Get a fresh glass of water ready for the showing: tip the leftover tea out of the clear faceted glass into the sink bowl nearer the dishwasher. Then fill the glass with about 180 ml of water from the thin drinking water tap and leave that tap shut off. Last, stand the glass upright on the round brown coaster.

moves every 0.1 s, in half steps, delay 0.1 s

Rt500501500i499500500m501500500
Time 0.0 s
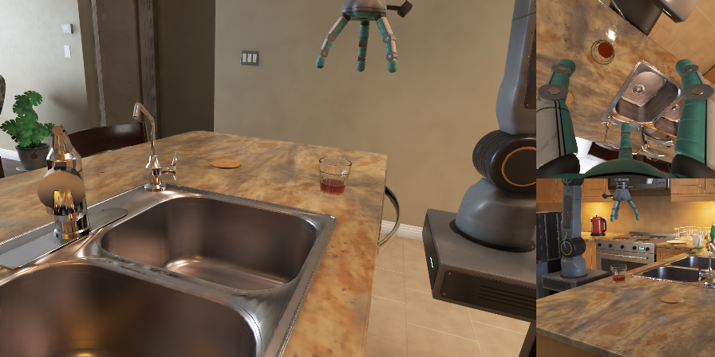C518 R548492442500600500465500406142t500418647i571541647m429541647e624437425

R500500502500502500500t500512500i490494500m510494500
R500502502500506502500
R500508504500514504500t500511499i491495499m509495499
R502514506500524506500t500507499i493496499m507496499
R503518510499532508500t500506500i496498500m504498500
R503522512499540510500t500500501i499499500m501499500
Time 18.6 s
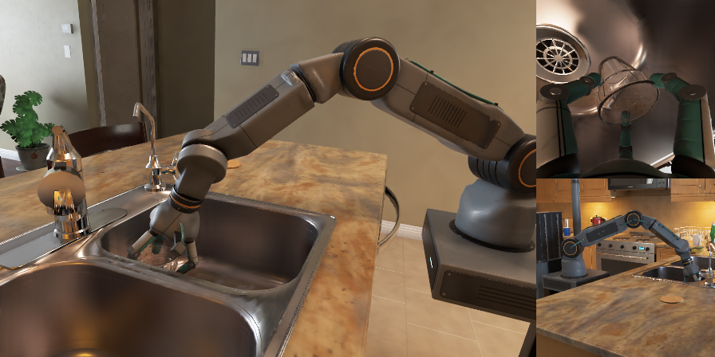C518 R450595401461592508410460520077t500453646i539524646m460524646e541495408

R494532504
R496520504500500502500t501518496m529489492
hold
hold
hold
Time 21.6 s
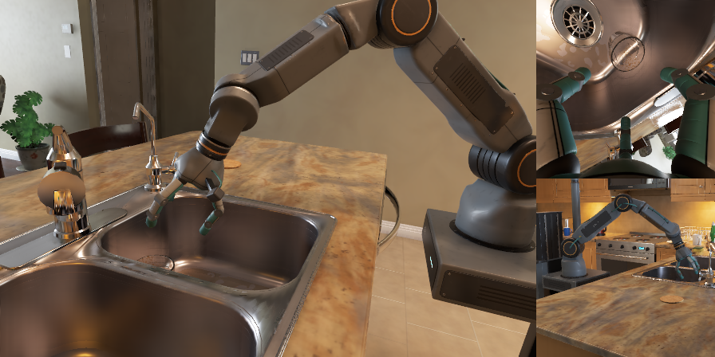C518 R460568408455589506411455497107t500439647i553531647m447531647e554473412

R549438563518456503500
R543446569518456503500
R536456578518456503500
R528466584518454503500
R521480591518454503500
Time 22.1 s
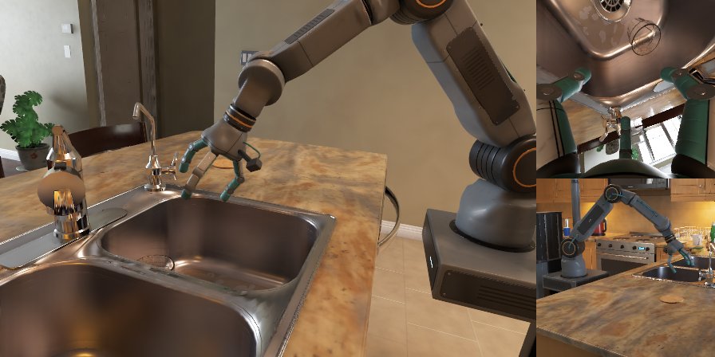C518 R469557421452588503418456465107t500439647i553531647m447531647e565461420

R513490597518454503500
R508498604518456505500
R504504608518456505500
R502508610518456505500
R502508612520454505500
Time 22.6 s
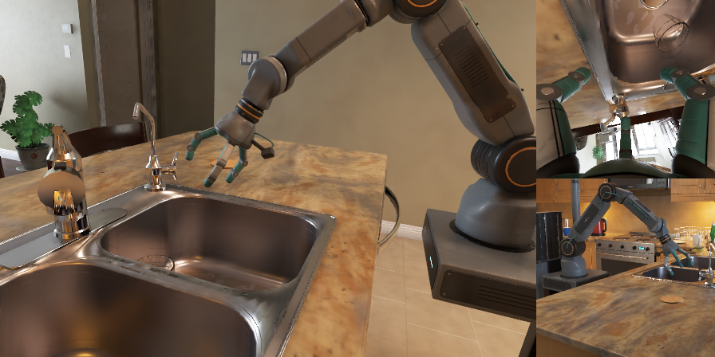C518 R471556441449586498434460436107t500439647i553531647m447531647e568459431

R502508612520454505500
R502506610520454505500
R502508608518456505500
R497508602518458505500
R482510584514464505500
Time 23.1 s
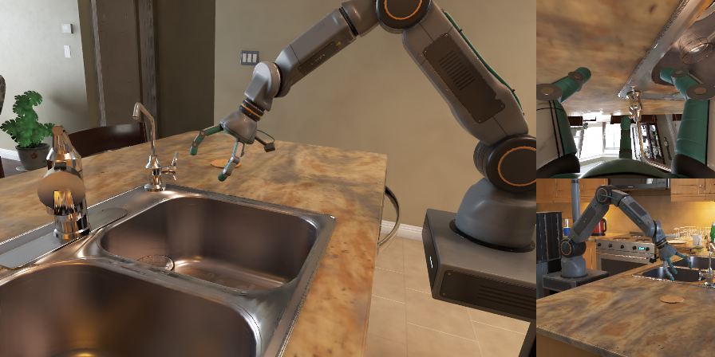C518 R471557462448585493458468415107t500439647i553531647m447531647e567462444

R462510561512472503500
R444512530508482503500
R434510509
R442508496
R453504493
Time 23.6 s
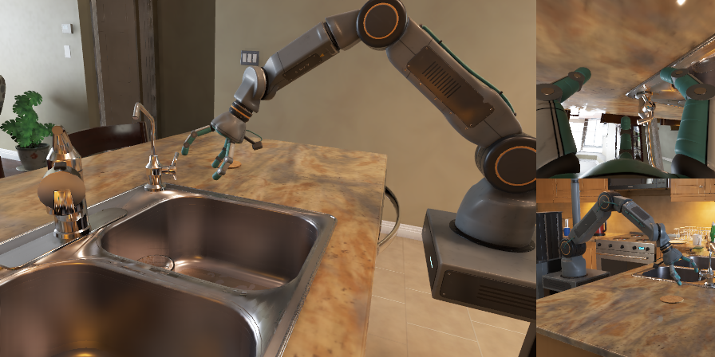C518 R461560471448585491473473407107t500439647i553531647m447531647e561471451

R473502494
R488500497
hold
hold
hold
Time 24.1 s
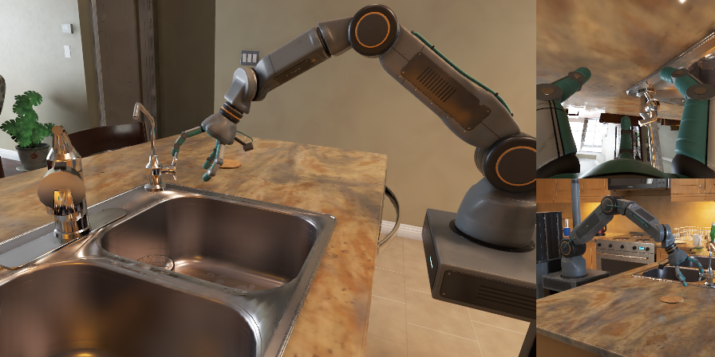C518 R457561471448585491473473407107t500439647i553531647m447531647e557475451

R503498492
R505498482
R506498468
R507498457
R508498449
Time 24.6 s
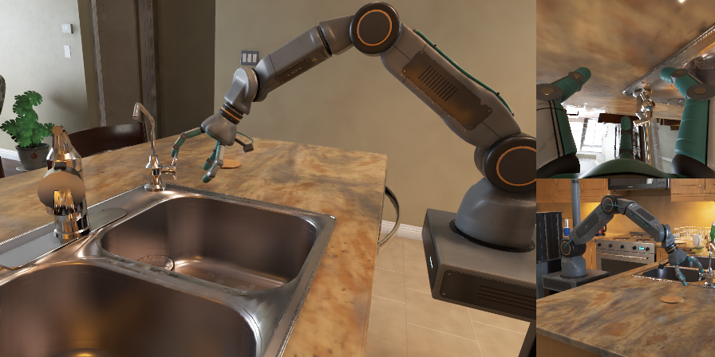C518 R457561467448585491473473407107t500439647i553531647m447531647e557474450

R512498445
R512498443
R512498445m503501500
R511500455m503500500
R510500465m504500500
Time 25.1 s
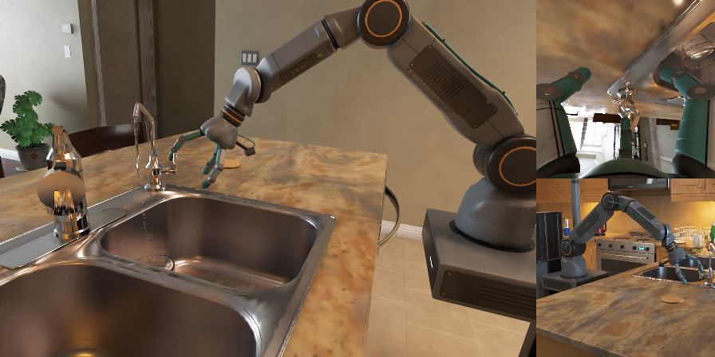C518 R459561457447585491473473408108t500439647i553531647m445531646e558471444

R515498483
R526496494
R540498499
R550500494m504502501
R542502477m503503501
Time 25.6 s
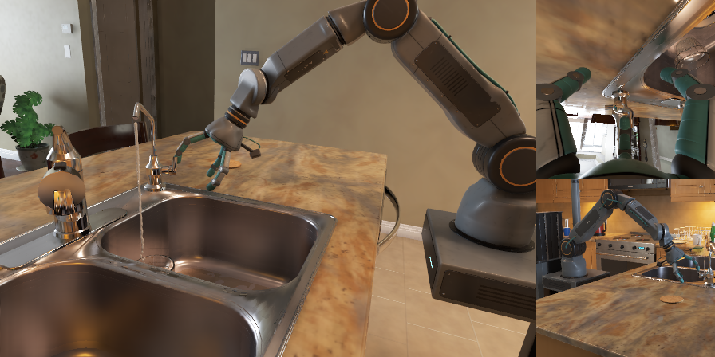C518 R463561454448585491473473408106t500439647i553531647m447529646e561468442

R527504460m500501500
R503506454m498500500
R481506459
R470506474
R469504484
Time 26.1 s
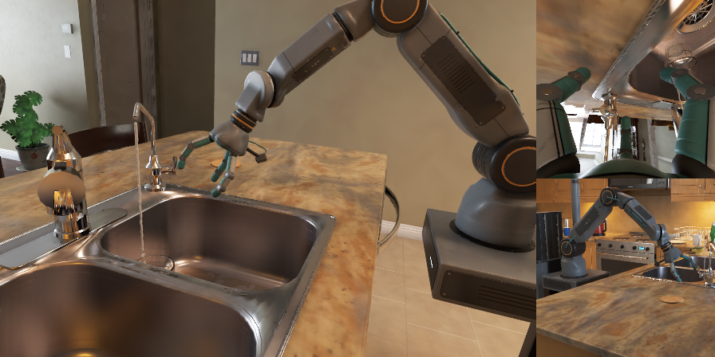C518 R465562447448585491473473407107t500438647i553531647m447531647e563465439

R477500494
hold
hold
hold
hold
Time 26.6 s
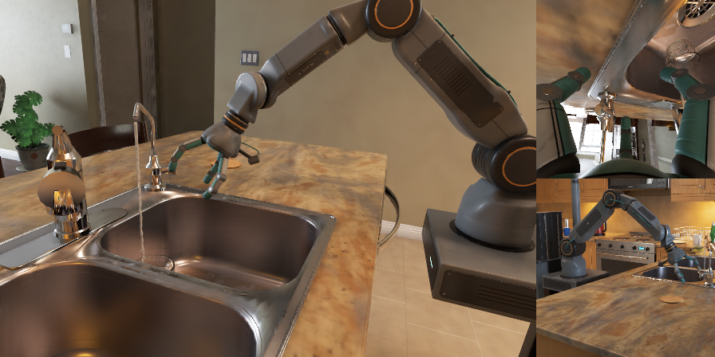C518 R462563445448585491473473407107t500438647i553531647m447531647e560467438

hold
hold
hold
hold
hold
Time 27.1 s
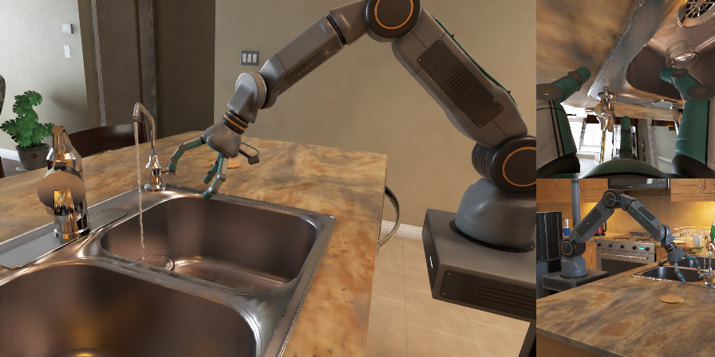C518 R462563445448585491473473407107t500438647i553531647m447531647e560467438

hold
hold
hold
hold
hold
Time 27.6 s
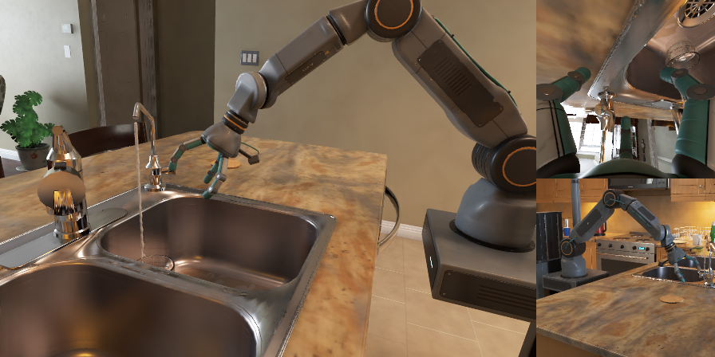C518 R462563445448585491473473407107t500438647i553531647m447531647e560467438

hold
hold
hold
hold
hold
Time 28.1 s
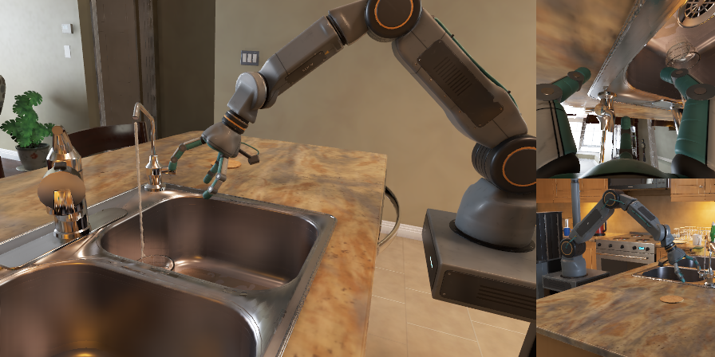C518 R462563445448585491473473407107t500438647i553531647m447531647e560467438

hold
hold
hold
hold
hold
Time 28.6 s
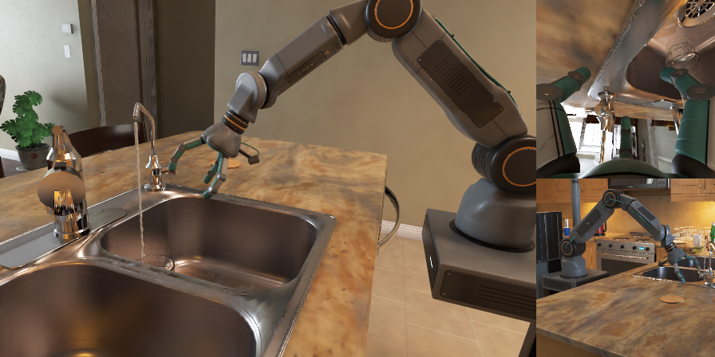C518 R462563445448585491473473407107t500438647i553531647m447531647e560467438

hold
hold
hold
hold
hold
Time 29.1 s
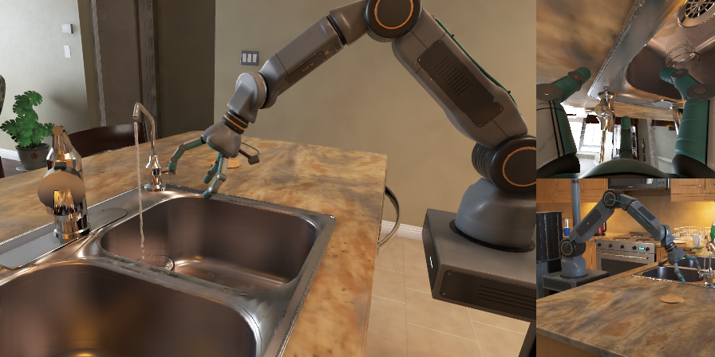C518 R462563445448585491473473407107t500438647i553531647m447531647e560467438

hold
hold
hold
hold
hold
